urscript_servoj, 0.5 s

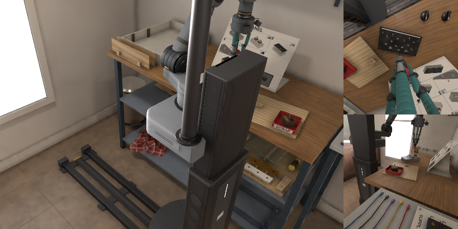R joints 19 77 26 82 -24 86 129, 168 -438 1078, 1 0 -100, 94 34 1, 31. Torso joints 791. Base. Camera -543 791 1745, 54 -59 -60, -72 -70 5
servoj([0.3281, 1.3525, 0.4501, 1.4336, -0.4256, 1.4928, 2.2485])
rq_move(193)
set_torso([0.791])
set_base([0.000, 0.000, 0.0000])

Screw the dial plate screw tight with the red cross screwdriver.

servoj([0.4099, 1.2598, 0.3984, 1.4711, -0.4345, 1.5042, 1.4892])
rq_move(255)
set_base([0.000, 0.000, 0.0001])
